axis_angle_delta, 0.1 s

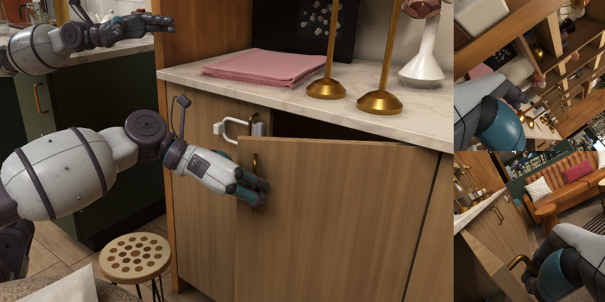R 754 -207 806, 78 31 -54, 37 -93 0, 0, tips 16 55 150, 28 63 154, 6 68 153. L 502 170 1067, 46 -89 3, -88 -46 -10, 119, tips 21 13 152, 30 -130 154, 6 -130 154. Camera 629 -899 1213, 7 90 -42, 100 -8 0

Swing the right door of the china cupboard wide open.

right position: 0.0 0.0 0.0; rotation: -0.89 -0.09 -0.44 0.2; thumb: 0.6 1.9 -1.0; index: 0.2 -1.8 -0.8; middle: 0.1 -0.5 -0.2
left position: 0.0 0.0 0.0
